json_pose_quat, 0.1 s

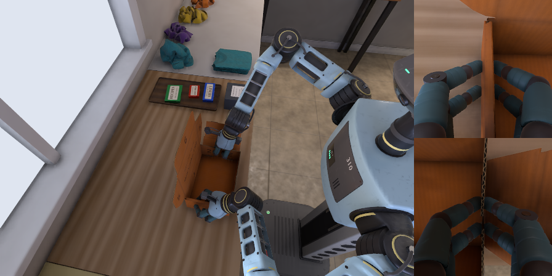R 478 -114 53, 24 1 -97, -1 -100 -1, 0, tips 19 -6 130, 19 6 130, -19 7 127, -19 -7 127. L 512 122 41, 67 -6 -74, -5 -100 4, 4, tips 18 15 127, 19 -5 126, -19 -7 125, -19 17 128. Base. Camera 436 374 846, 11 -56 -82, -98 -18 -1
{"right": {"position": [0.478, -0.114, 0.053], "rotation": [0.005, -0.993, 0.005, -0.120], "gripper": 0.000, "thumb": [0.019, -0.006, 0.130], "index": [0.019, 0.006, 0.130], "middle": [-0.019, 0.007, 0.127], "ring": [-0.019, -0.007, 0.127]}, "left": {"position": [0.512, 0.122, 0.041], "rotation": [0.026, 0.932, -0.015, 0.360], "gripper": 0.004, "thumb": [0.018, 0.015, 0.127], "index": [0.019, -0.005, 0.126], "middle": [-0.019, -0.007, 0.125], "ring": [-0.019, 0.017, 0.128]}, "base": [0.000, 0.000, 0.000]}

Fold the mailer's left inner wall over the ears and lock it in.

{"right": {"position": [0.479, -0.115, 0.049], "rotation": [0.003, -0.994, 0.005, -0.113], "thumb": [0.019, 0.021, 0.113], "index": [0.019, -0.035, 0.094], "middle": [-0.019, -0.008, 0.119], "ring": [-0.019, 0.008, 0.118]}, "left": {"position": [0.512, 0.121, 0.039], "rotation": [-0.005, 0.932, -0.027, 0.363], "gripper": 0.000, "thumb": [0.019, -0.002, 0.118], "index": [0.019, 0.019, 0.110], "middle": [-0.019, 0.002, 0.120], "ring": [-0.019, 0.000, 0.120]}}
